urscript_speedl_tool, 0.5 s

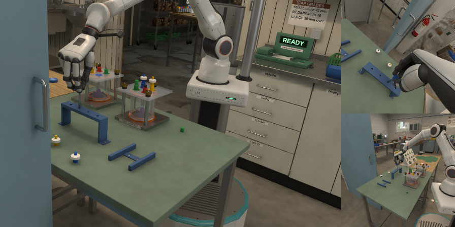R -301 424 1244, -1 100 0, -45 0 -89, 8, tips 21 51 176, 34 81 178, 9 81 177, -14 59 80, -31 59 73. Base. Camera 611, 4 37 93, 99 -11 0

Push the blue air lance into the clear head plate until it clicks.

speedl(in_tool([-0.021, -0.044, -0.156, -0.01, 0.00, -0.10]), a=5)
rq_move(255)
set_thumb([-0.001, 0.002, 0.000])
set_index([0.000, 0.000, 0.000])
set_middle([0.000, 0.000, 0.000])
set_ring([0.000, 0.004, -0.002])
set_little([0.000, 0.000, 0.000])
set_base([0.000, 0.000, 0.000])
